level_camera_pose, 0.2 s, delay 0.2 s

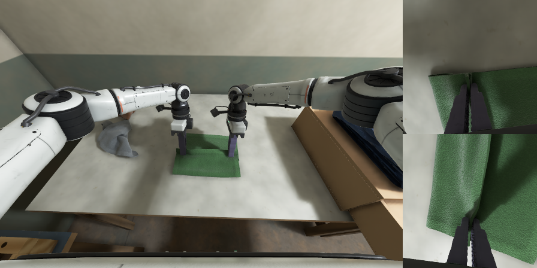R 129 502 331, -1 95 -31, 2 31 95, 7. L -80 500 338, -1 95 -31, 12 31 94, 5. Base. Head 0 49. Camera 1333, 0 75 66, 100 0 0
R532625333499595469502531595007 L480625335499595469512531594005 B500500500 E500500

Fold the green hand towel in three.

R532626333499595469503531595024 L480625335499595469512531594024
